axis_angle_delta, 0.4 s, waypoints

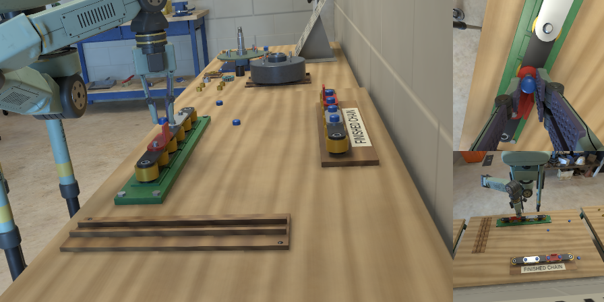R 513 -60 106, 0 0 -100, 90 44 0, 19. Base. Camera 933 -1031 380, -26 90 -33, 96 25 -9

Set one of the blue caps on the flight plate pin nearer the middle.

position: 0.0 0.0 -2.2; rotation: 0.12 0.47 -0.87 0.2; gripper: 0.0
base: 0.0 0.0 0.0
